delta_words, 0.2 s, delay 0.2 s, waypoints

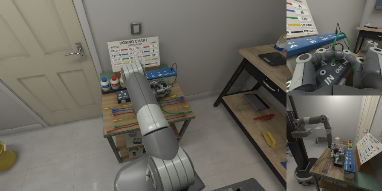R 124 797 780, 57 -2 82, 82 0 -57, 0, tips 0 -12 158, 30 101 174, 0 9 160, -30 95 177. Base. Head -28 50. Camera 1665, 0 77 64, 100 0 0

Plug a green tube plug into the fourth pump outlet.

R down 8 near 1 tipnear 1t500514490i500500500m500476483 B500500500 E501500
